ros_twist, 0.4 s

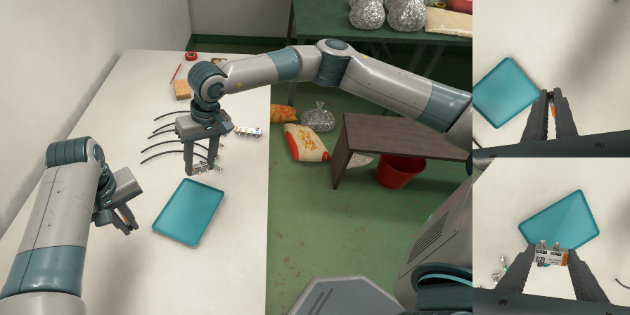R 646 134 960, 3 20 -98, 33 92 20, 54. L 641 367 961, 0 -7 -100, 21 97 -7, 11. Camera 239 440 1584, 43 -49 -76, -75 -66 0

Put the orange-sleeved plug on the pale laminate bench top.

right_twist: {linear: {x: -0.009, y: 0.087, z: -0.131}, angular: {x: -0.34, y: 0.02, z: -0.26}}
right_gripper: {position: 0.044}
left_twist: {linear: {x: 0.039, y: 0.113, z: -0.193}, angular: {x: 0.10, y: 0.02, z: -0.20}}
left_gripper: {position: 0.000}
